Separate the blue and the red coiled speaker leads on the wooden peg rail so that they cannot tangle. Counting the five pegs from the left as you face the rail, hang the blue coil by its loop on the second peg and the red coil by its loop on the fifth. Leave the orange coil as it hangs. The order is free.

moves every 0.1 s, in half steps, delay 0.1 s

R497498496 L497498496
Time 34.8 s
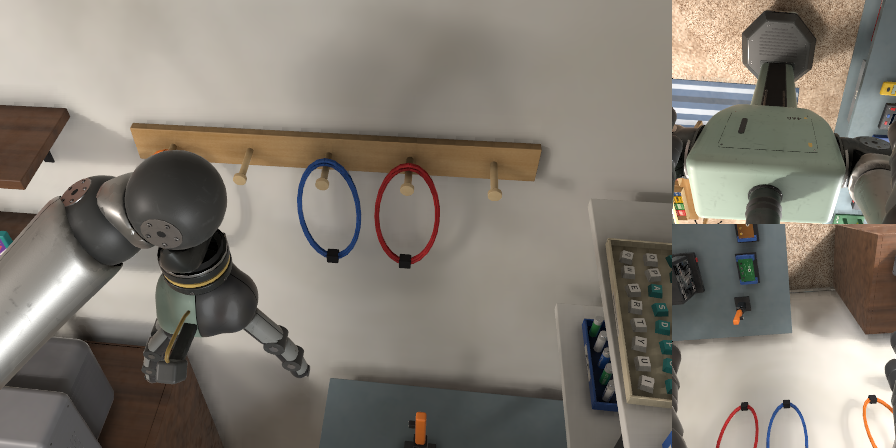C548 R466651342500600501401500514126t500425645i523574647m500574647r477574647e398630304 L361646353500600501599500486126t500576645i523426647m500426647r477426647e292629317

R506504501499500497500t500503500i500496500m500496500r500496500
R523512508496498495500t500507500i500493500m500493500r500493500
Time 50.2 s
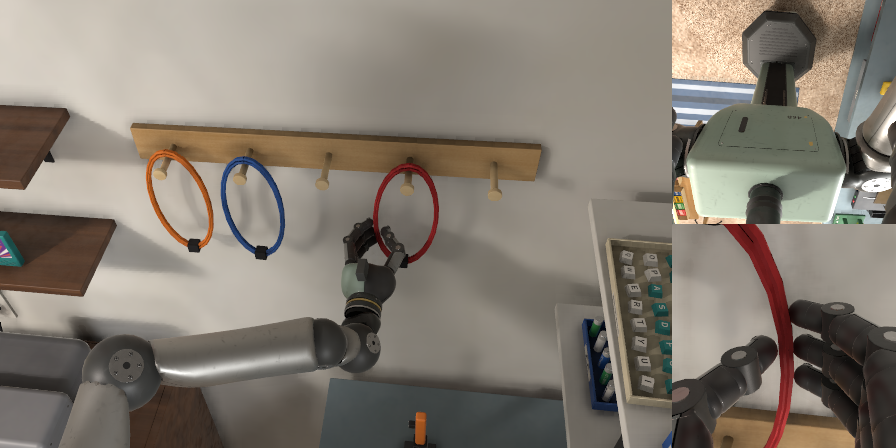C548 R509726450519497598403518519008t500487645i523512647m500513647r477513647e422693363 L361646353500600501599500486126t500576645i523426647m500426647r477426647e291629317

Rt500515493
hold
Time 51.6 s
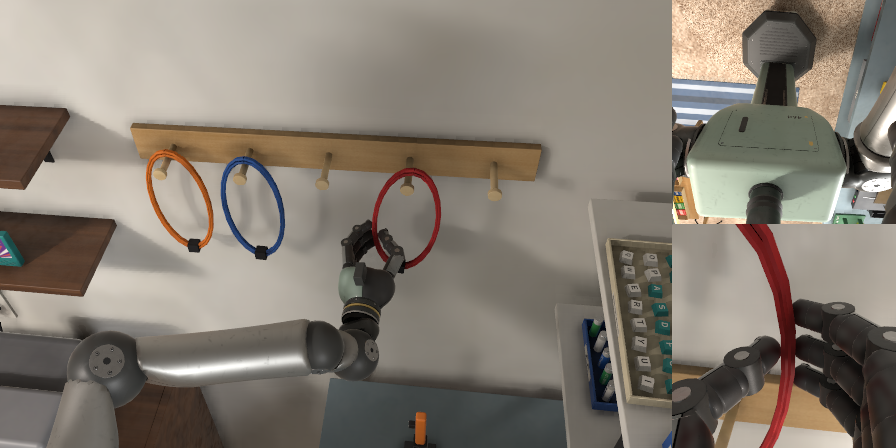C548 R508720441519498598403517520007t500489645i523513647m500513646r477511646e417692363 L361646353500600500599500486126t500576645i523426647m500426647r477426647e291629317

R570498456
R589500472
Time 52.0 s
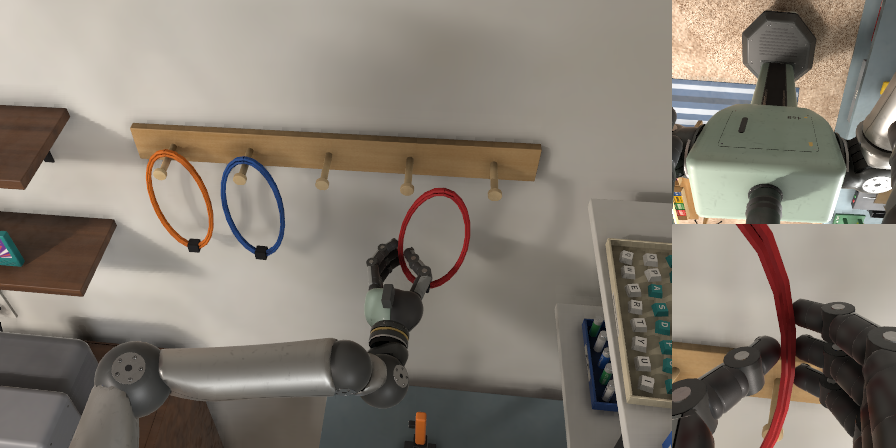C548 R521720431519498598403517519007t500489645i523513647m500513646r477511646e427699363 L361646353500600501599500486126t500576645i523426647m500426647r477426647e291629317

R572494485i500489496
R549494495
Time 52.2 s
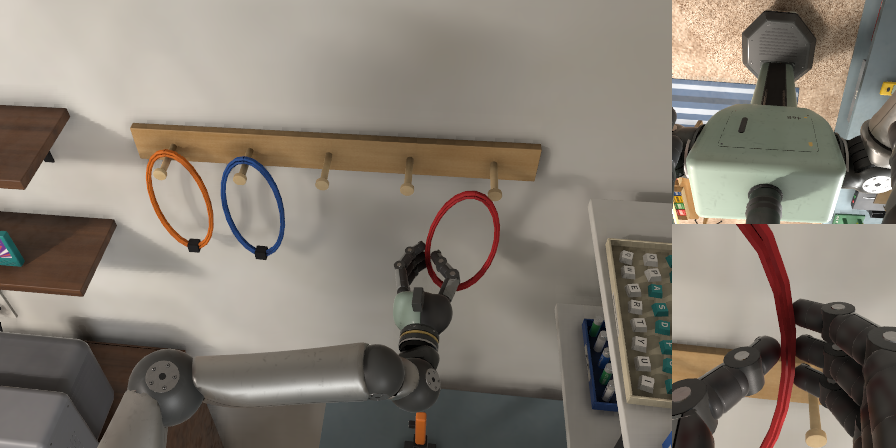C548 R532720430519498598403517519007t500489645i523513647m500513646r477511646e437700360 L362646353500600500599500486126t500576645i523426647m500426647r477426647e291629317

R525494505
R509494505
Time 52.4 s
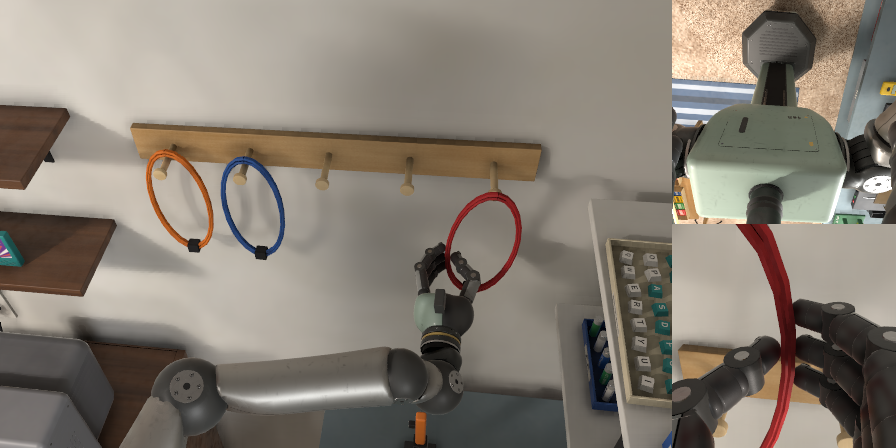C548 R538720429519498598403517519007t500489645i523513647m500513646r477511646e443700357 L362646353500600501599500486126t500576645i523426647m500426647r477426647e291629317

hold
hold
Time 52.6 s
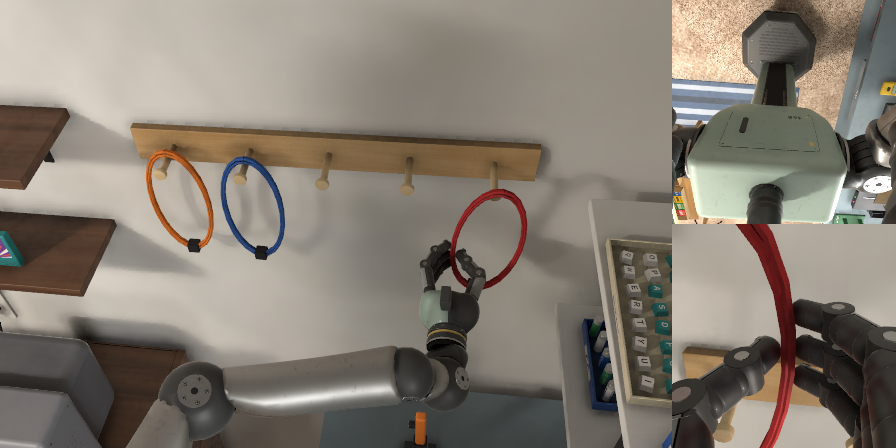C548 R540720430519497598403517519007t500489645i523513647m500513646r477511646e445700356 L361646353500600501599500486126t500576645i523426647m500426647r477426647e291629317

R497496496
hold
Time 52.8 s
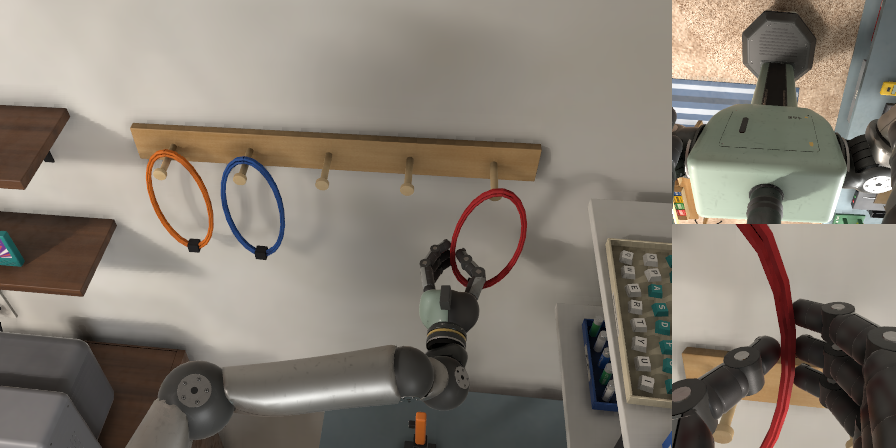C548 R540720430519498598403517519007t500489645i523513647m500513646r477511646e445700356 L361646353500600500599500486126t500576645i523426647m500426647r477426647e291629317

hold
hold
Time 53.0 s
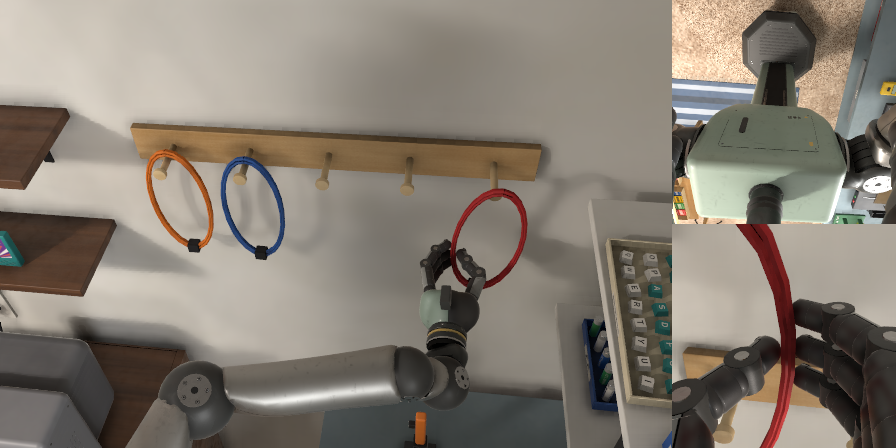C548 R540720430519498598403517519007t500489645i523513647m500513646r477511646e445700356 L361646353500600500599500486126t500576645i523426647m500426647r477426647e291629317

hold
hold
R503496515498500492500
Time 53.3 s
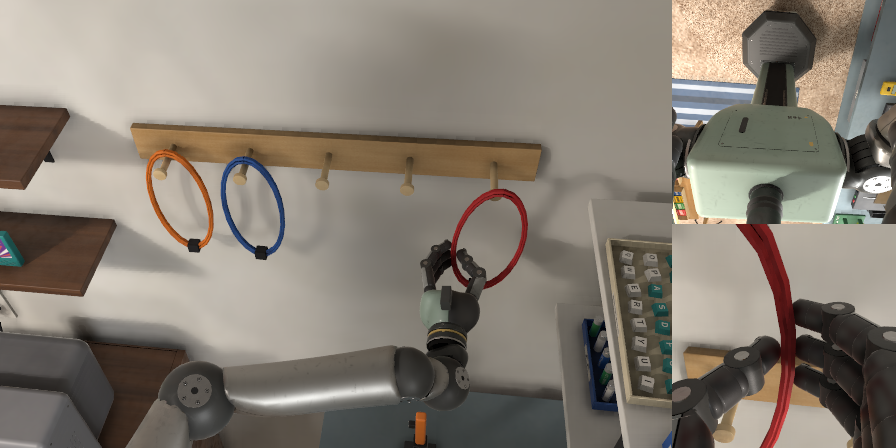C548 R540720430519498598403517519007t500489645i523513647m500513646r477511646e445700356 L361646353500600501599500486126t500576645i523426647m500426647r477426647e291629317

R508496534494500485500
R510496551495500488500
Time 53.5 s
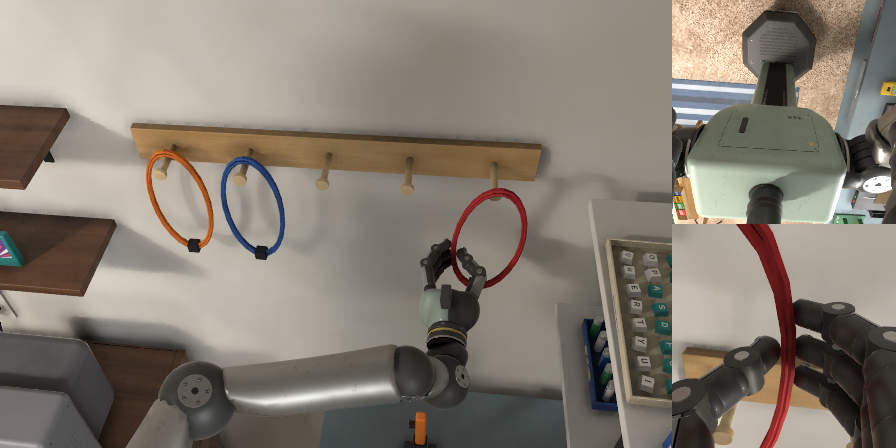C548 R540720432519498598404520519007t500489645i523513647m500513646r477511646e446700356 L361646353500600501599500486126t500576645i523426647m500426647r477426647e291629317

R508500559497500494500
R506510551t500514494i500489495
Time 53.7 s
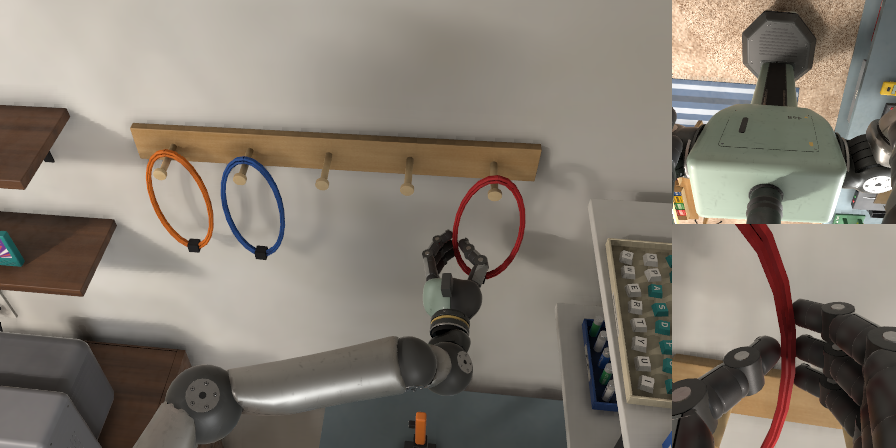C548 R542720437519499598405525518007t500489645i523513647m500513646r477511646e449701355 L361646353500600501599500486126t500576645i523426647m500426647r477426647e291629317

R501522535
R497526517
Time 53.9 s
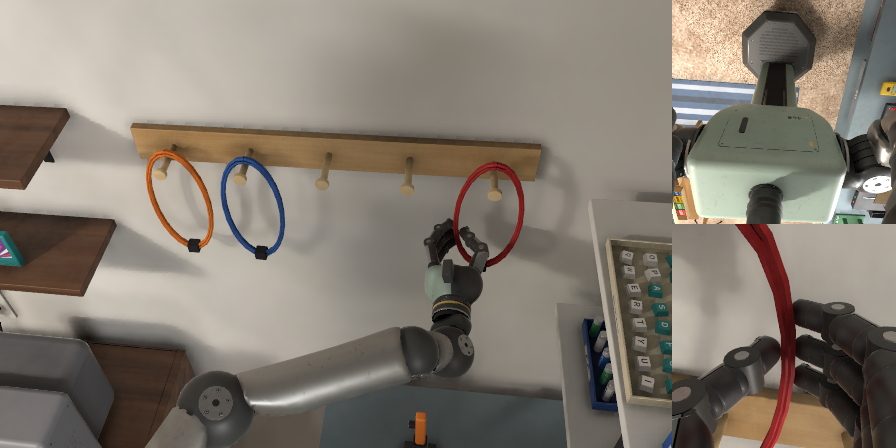C548 R543721444519500598405526518007t500489645i523513647m500513646r477511646e452702353 L361646353500600501599500486126t500576645i523426647m500426647r477426647e291629317

R495522502
R493510496
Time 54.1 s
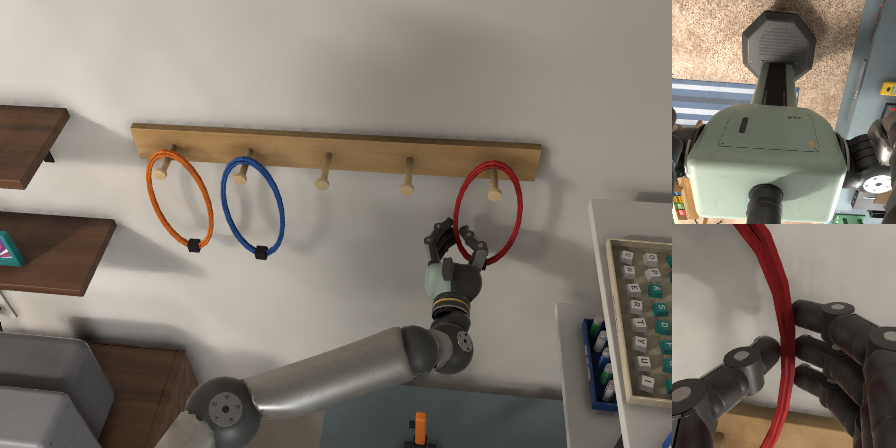C548 R544725446519500598405525518007t500489645i523512647m500513646r477511646e454704352 L361646353500600500599500486126t500576645i523426647m500426647r477426647e291629317

R495500497
hold
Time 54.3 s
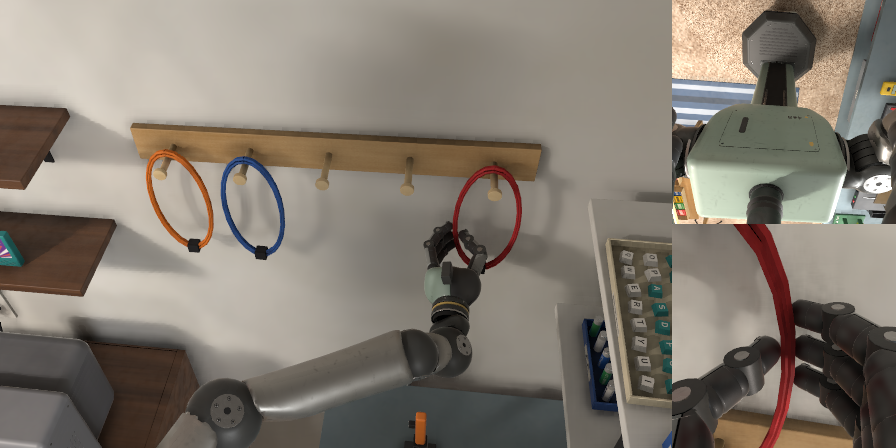C548 R543726446519499598405525518007t500489645i523512647m500513646r477511646e453705352 L361646353500600501599500486126t500576645i523426647m500426647r477426647e291629317

hold
R495498497t500510496i500492497m500495498r500494498
R495500497t500503499i500497499m500498499r500498499
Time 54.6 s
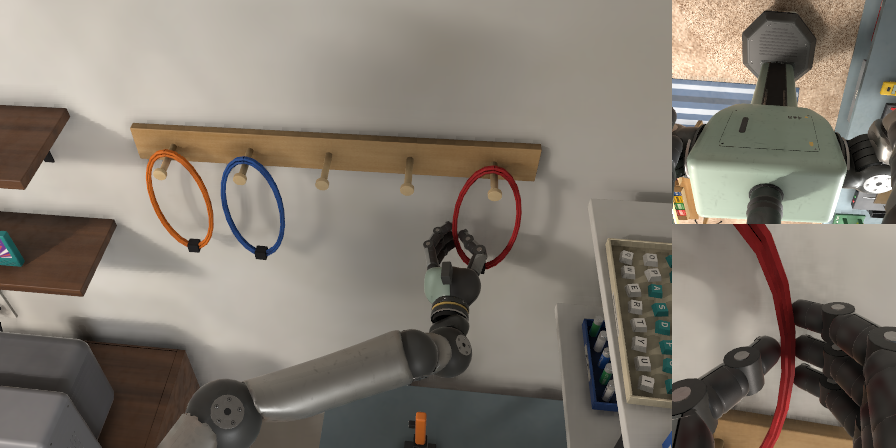C548 R543726446519499598405526518007t500489645i523512647m500513646r477511646e454705352 L361646353500600501599500486126t500576645i523426647m500426647r477426647e291629317

Rt500499500i500501500m500501500r500501500
hold
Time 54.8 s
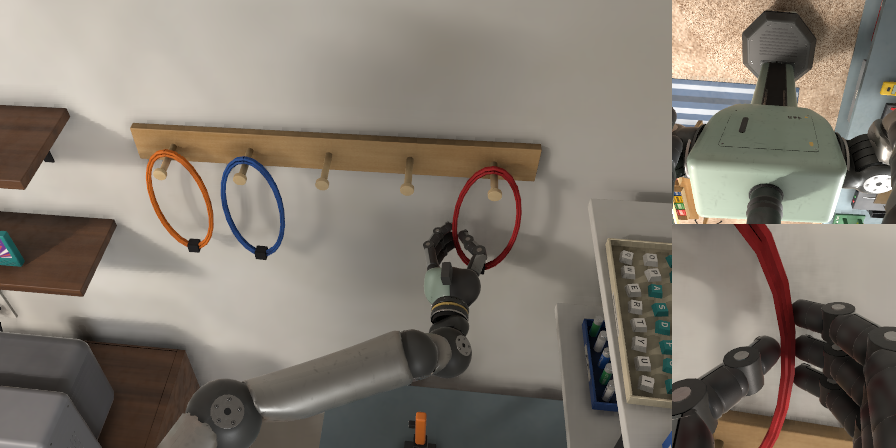C548 R543727446519500598405525518007t500488645i523513647m500513646r477511646e454705352 L361646353500600501599500486126t500576645i523426647m500426647r477426647e291629317

Rt500499500i500501500m500501500r500501500
R497496494m500501500r500501500
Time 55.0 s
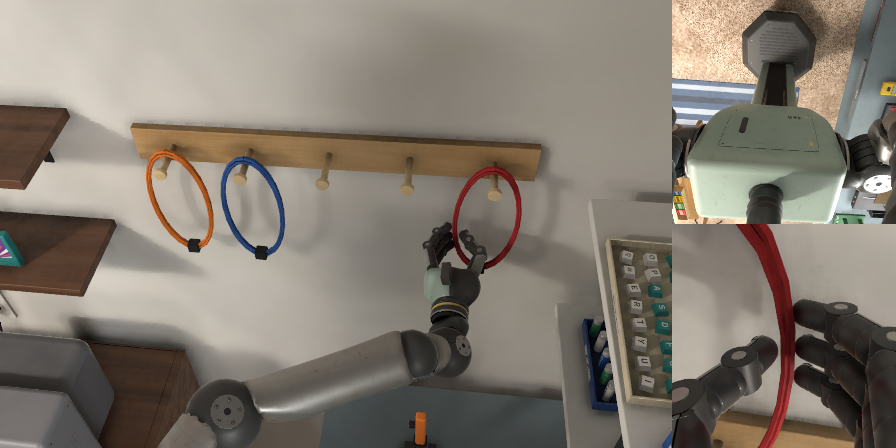C548 R543727446519499598405526518010t500487645i523514647m500514646r477513647e454705352 L361646353500600501599500486126t500576645i523426647m500426647r477426647e291629317

R493498476t500497500i500503500m500503500r500503500
R488498455t500492499i500506499m500507500r500506500e476498514
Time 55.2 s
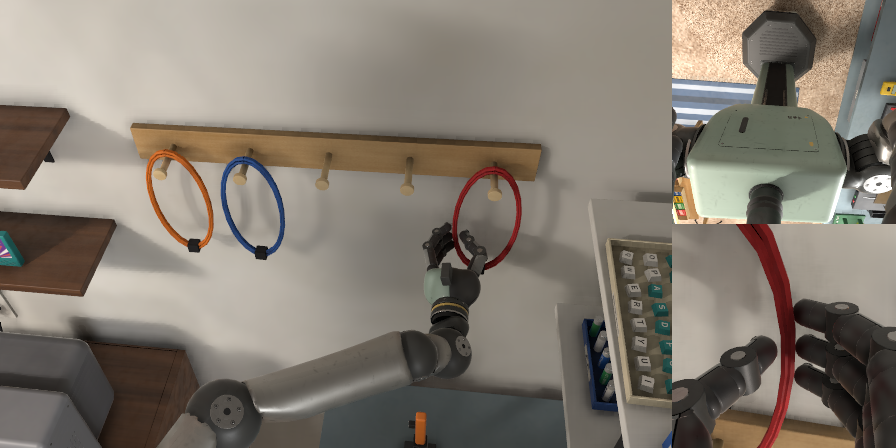C548 R543727446519499598405526518011t500486645i523515647m500515646r477513647e454705352 L361646353500600501599500486126t500576645i523426647m500426647r477426647e291629317

R482498429t500488499i500509499m500510500r500510500e464498519
R478498412t500487500i500511500m500512500r500512500e464504519
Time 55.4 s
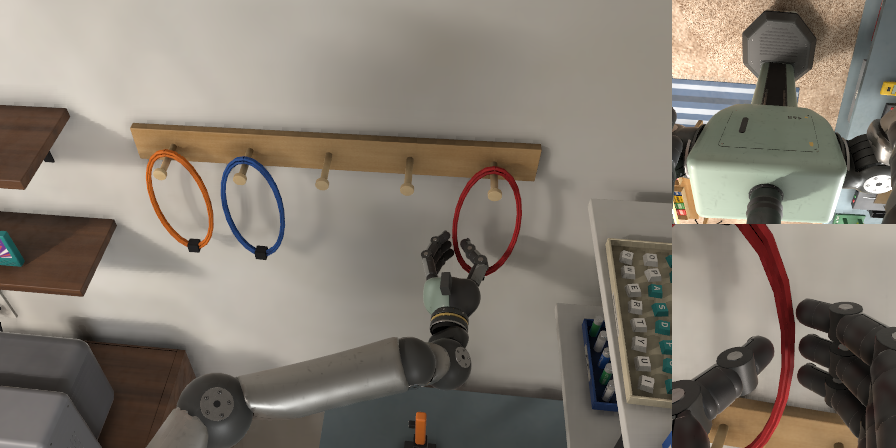C548 R542727440519500598405526518018t500483645i523517647m500518646r477516647e450704354 L362646353500600500599500486126t500576645i523426647m500426647r477426647e291629317

R478496403t500487500i500512500m500512500r500512500
R480498404t500488500i500512500m500512500r500512500
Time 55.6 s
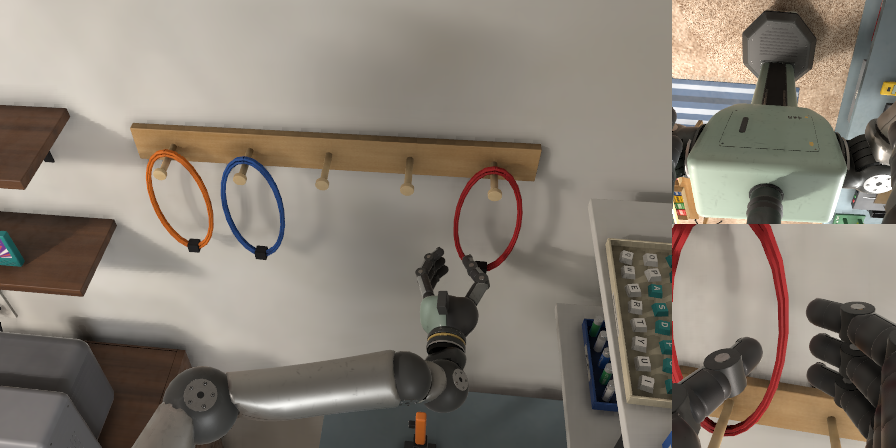C548 R540727430519500598405526519032t500476645i523524647m500525647r477523647e446704357 L361646353500600500599500486126t500576645i523426647m500426647r477426647e291629317

R483498427t500488500i500512500m500512500r500512500
R490498449t500490500i500509500m500510500r500510500
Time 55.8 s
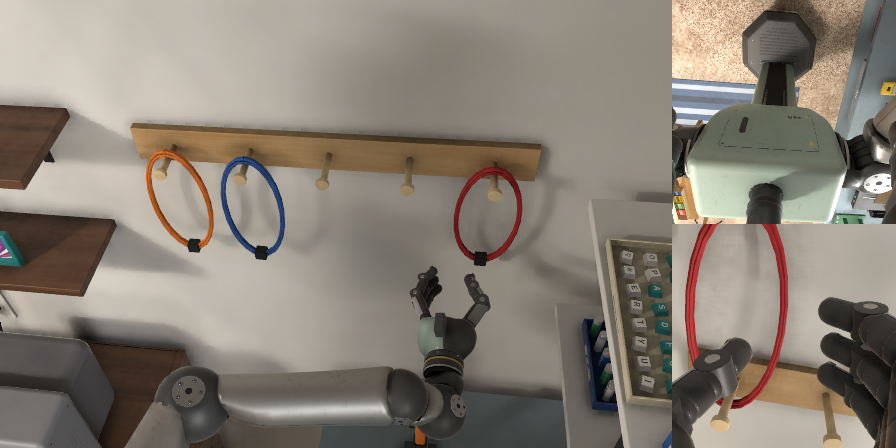C548 R538727420519500598405526519045t500469645i523531647m500532647r477530647e442706358 L361646353500600501599500486126t500576645i523426647m500426647r477426647e291629317

R494498474m500506500
R496498491m500501500
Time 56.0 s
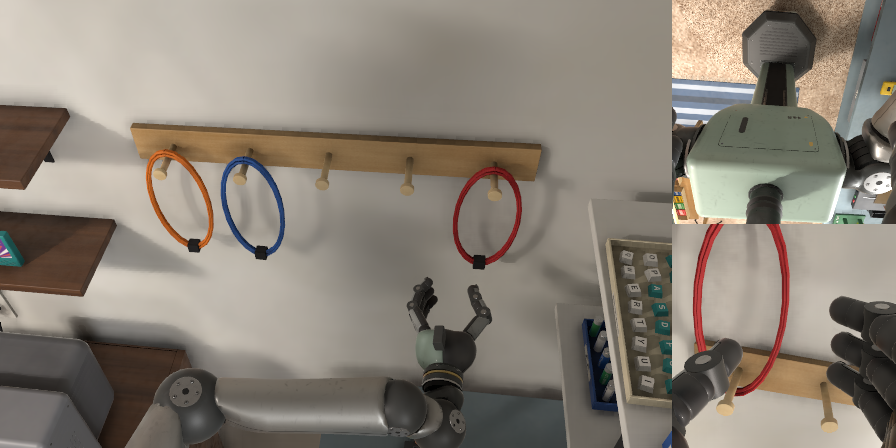C548 R537727416519500598405526519057t500464645i523536647m500538647r477536647e441709359 L361646353500600501599500486126t500576645i523426647m500426647r477426647e291629317

hold
hold
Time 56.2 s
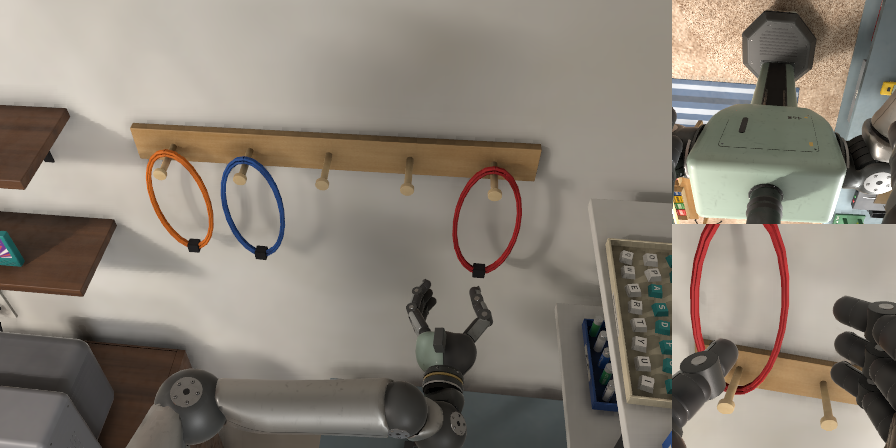C548 R537727416519499598405526518060t500462645i523537647m500539647r477538647e441710359 L361646353500600500599500486126t500576645i523426647m500426647r477426647e291629317

Rt500499500
hold
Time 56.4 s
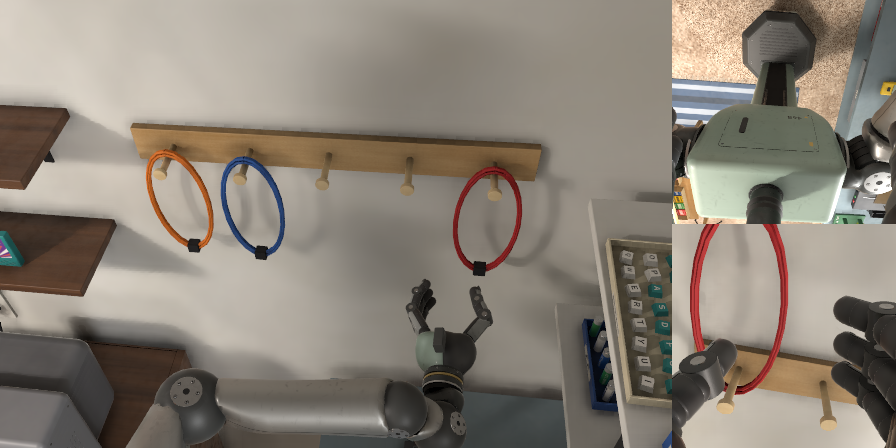C548 R537727416519499598405526518059t500461645i523538647m500538647r477538647e441710359 L361646353500600500599500486126t500576645i523426647m500426647r477426647e291629317

hold
hold
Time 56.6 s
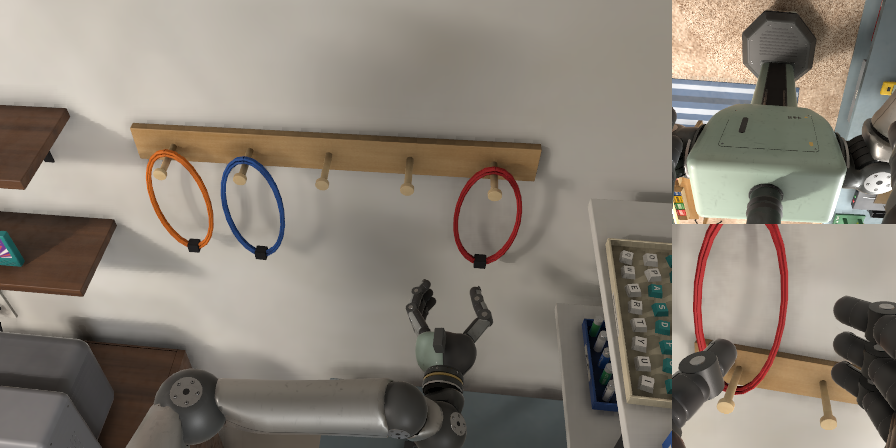C548 R537727416519499598405526518060t500461645i523538647m500538647r477538647e441710359 L361646353500600501599500486126t500576645i523426647m500426647r477426647e291629317

hold
hold
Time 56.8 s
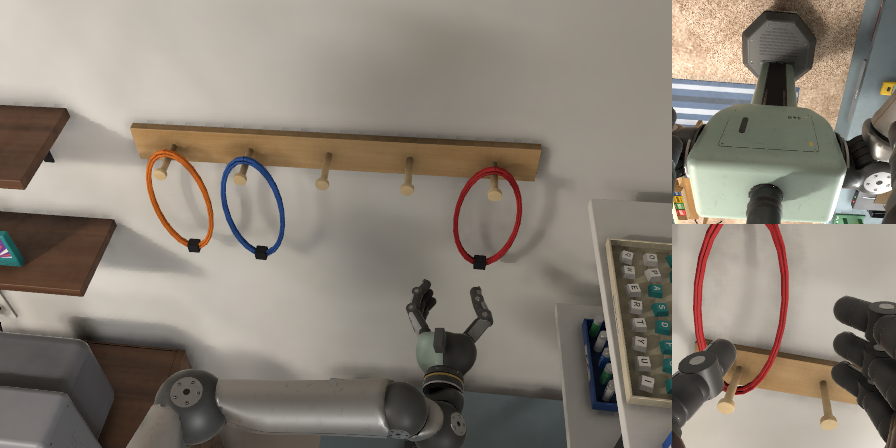C548 R537727416519499598405526518060t500461645i523538647m500538647r477538647e441710359 L361646353500600501599500486126t500576645i523426647m500426647r477426647e291629317

hold
hold
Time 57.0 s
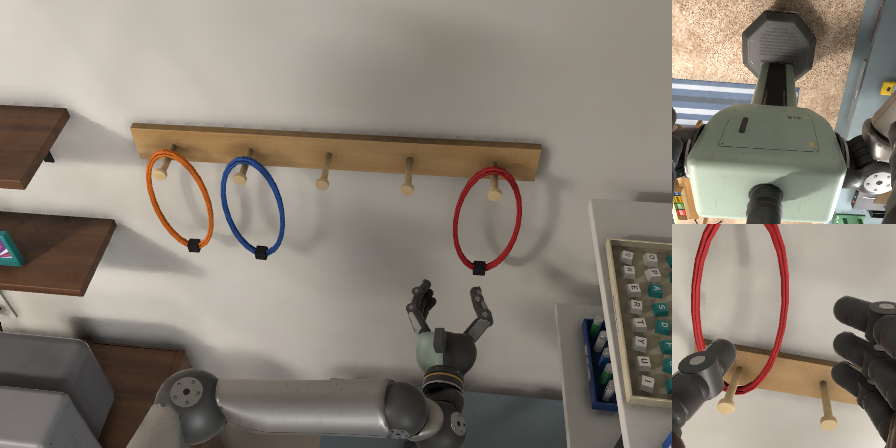C548 R537727416519499598405526518060t500461645i523538647m500538647r477538647e441710359 L361646353500600501599500486126t500576645i523426647m500426647r477426647e291629317

hold
hold
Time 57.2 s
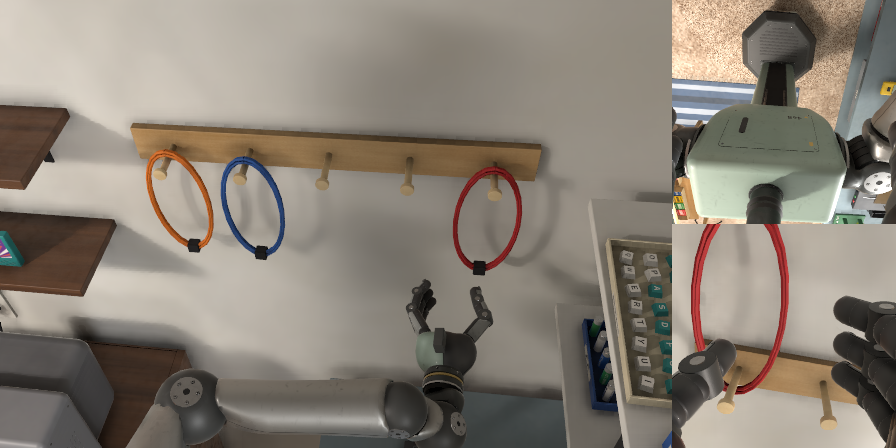C548 R537727416519499598405526518060t500461645i523538647m500538647r477538647e441710359 L361646353500600501599500486126t500576645i523426647m500426647r477426647e291629317

hold
hold
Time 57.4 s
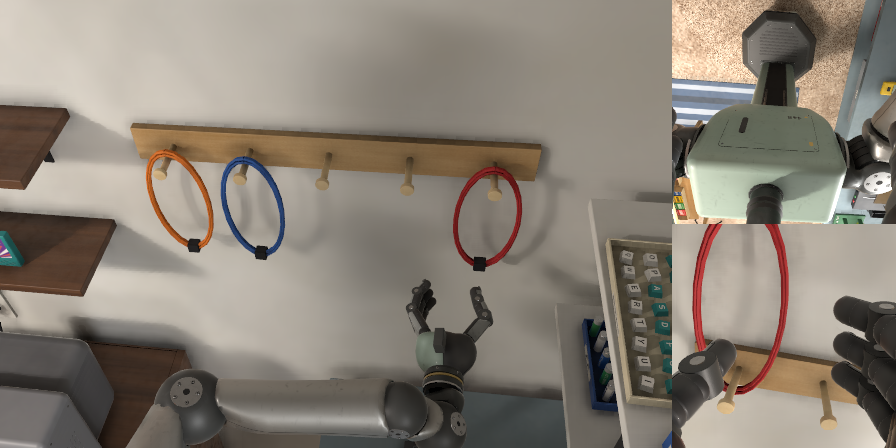C548 R537727416519499598405526518060t500461645i523538647m500538647r477538647e441710359 L361646353500600501599500486126t500576645i523426647m500426647r477426647e291629317

done
